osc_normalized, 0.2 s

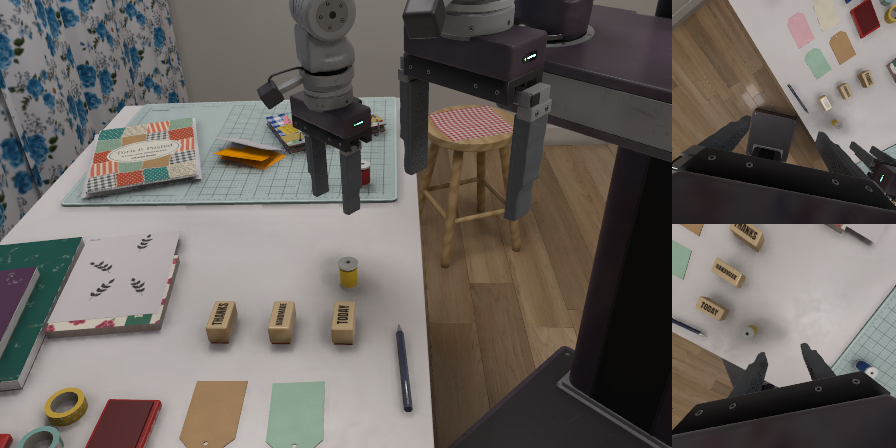R 344 -304 107, -1 -1 -100, 0 -100 1, 58. L 406 -30 264, 0 0 -100, 0 -100 0, 110. Camera 808 284 554, -51 -66 -55, -76 65 -6

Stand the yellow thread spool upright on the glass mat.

[0.144, 0.235, -0.045, 0.000, 0.000, 0.000, -0.05, 0.000, 0.000, 0.000, 0.000, 0.000, 0.000, -1.00]
